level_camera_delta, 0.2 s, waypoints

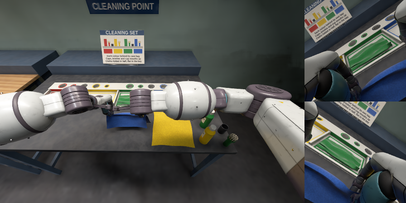R -59 498 382, 0 100 0, 1 0 100, 0, tips 22 51 151, 29 71 154, 6 70 154. L -242 493 385, 0 100 -1, 0 -1 -100, 0, tips 22 -55 151, 30 -67 154, 6 -66 154. Base. Head 0 46. Camera 633, 0 72 70, 100 0 0

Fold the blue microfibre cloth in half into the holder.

R500492500500500500500t501514495i500488496m500495498 L500491500500500500500t502486495i500512495m500505497 B500500500 E500500
